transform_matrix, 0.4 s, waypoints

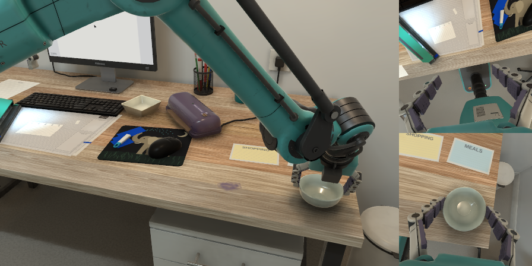R 514 -721 43, 48 0 -88, -1 -100 0, 96. L 503 55 263, 0 0 -100, 0 -100 0, 116. Camera -147 -625 520, 84 25 -49, 28 -96 -1
right matrix: 0.876 -0.006 0.483 0.514 -0.007 -1.000 0.000 -0.721 0.483 -0.003 -0.876 0.043; gripper: 0.096
left matrix: 1.000 0.000 -0.001 0.503 0.000 -1.000 0.002 0.055 -0.001 -0.002 -1.000 0.263; gripper: 0.116

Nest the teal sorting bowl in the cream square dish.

right matrix: 0.876 -0.006 0.482 0.539 -0.007 -1.000 0.000 -0.677 0.482 -0.003 -0.876 0.103; gripper: 0.087
left matrix: 1.000 0.000 0.000 0.503 0.000 -1.000 0.001 0.055 0.000 -0.001 -1.000 0.263
